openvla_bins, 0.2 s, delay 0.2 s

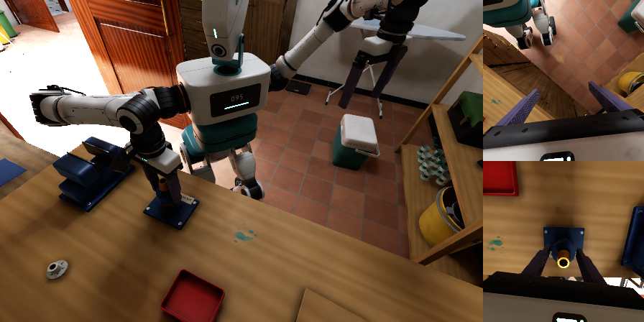R -209 86 622, -4 68 73, -86 -40 33, 66. L 353 -187 662, -4 68 73, 88 -32 35, 128. Base. Camera 606, 4 -68 -73

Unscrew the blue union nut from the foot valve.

128 128 128 126 157 159 131 128 128 128 128 128 128 255 128 128 128
